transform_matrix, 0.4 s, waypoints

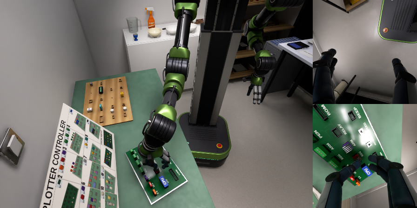R 720 -295 919, -5 23 -97, -19 95 24, 16, tips 0 -17 146, 12 16 147, -12 16 146. L 164 221 832, 37 0 -93, -93 0 -37, 126, tips 0 75 145, 12 -74 147, -12 -74 147. Base. Camera 1067 -228 1594, -71 -13 -69, -14 99 -4
right matrix: -0.981 -0.186 -0.050 0.720 -0.193 0.953 0.233 -0.295 0.004 0.238 -0.971 0.919; gripper: 0.016; thumb: 0.000 -0.017 0.146; index: 0.012 0.016 0.147; middle: -0.012 0.016 0.146
left matrix: -0.001 -0.931 0.366 0.164 -1.000 0.001 -0.001 0.221 0.000 -0.366 -0.931 0.832; gripper: 0.126; thumb: 0.000 0.075 0.145; index: 0.012 -0.074 0.147; middle: -0.012 -0.074 0.147
base: 0.000 0.000 0.000

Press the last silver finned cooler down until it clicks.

right matrix: -0.981 -0.186 -0.050 0.720 -0.193 0.953 0.235 -0.292 0.004 0.240 -0.971 0.916; thumb: 0.000 -0.016 0.146
left matrix: -0.001 -0.930 0.367 0.164 -1.000 0.002 0.000 0.221 -0.001 -0.367 -0.930 0.832
